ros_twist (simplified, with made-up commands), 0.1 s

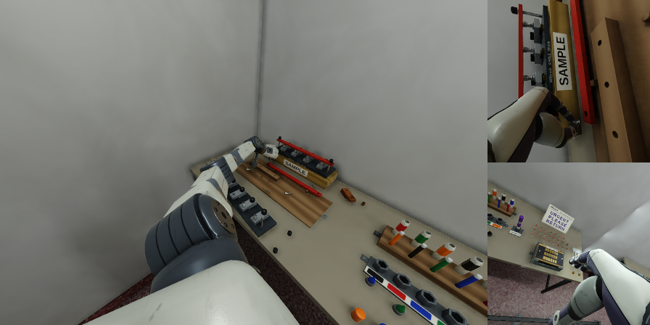R 339 -498 433, 0 0 -100, 100 0 0, 96, tips 15 -12 123, 21 106 124, 4 106 125, -13 107 122, -28 104 102. L 564 772 40, 36 56 -75, -84 54 0, 0, tips 15 -36 125, 16 -58 126, 6 -44 68, -9 -40 60, -21 -39 54. Base. Head 67 36. Camera 86 80 609, 32 74 -59, 92 -40 0

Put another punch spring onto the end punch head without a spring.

right_twist: {linear: {x: 0.000, y: 0.000, z: 0.000}, angular: {x: 0.00, y: 0.00, z: 0.00}}
right_gripper: {position: 0.096}
right_thumb: {thumb_x: 0.000, thumb_y: 0.000, thumb_z: 0.000}
right_index: {index_x: 0.000, index_y: 0.000, index_z: 0.000}
right_middle: {middle_x: 0.000, middle_y: 0.000, middle_z: 0.000}
right_ring: {ring_x: 0.000, ring_y: 0.000, ring_z: 0.000}
right_little: {little_x: 0.000, little_y: 0.000, little_z: 0.000}
left_twist: {linear: {x: -0.115, y: -0.036, z: 0.065}, angular: {x: 0.05, y: -0.01, z: -0.04}}
left_gripper: {position: 0.000}
left_thumb: {thumb_x: 0.000, thumb_y: 0.000, thumb_z: 0.000}
left_index: {index_x: 0.000, index_y: 0.000, index_z: 0.000}
left_middle: {middle_x: 0.000, middle_y: -0.001, middle_z: -0.014}
left_ring: {ring_x: 0.000, ring_y: 0.000, ring_z: 0.000}
left_little: {little_x: 0.000, little_y: 0.000, little_z: 0.000}
cmd_vel: {linear: {x: 0.000, y: 0.000}, angular: {z: 0.00}}
head: {pan: 0.00, tilt: 0.00}
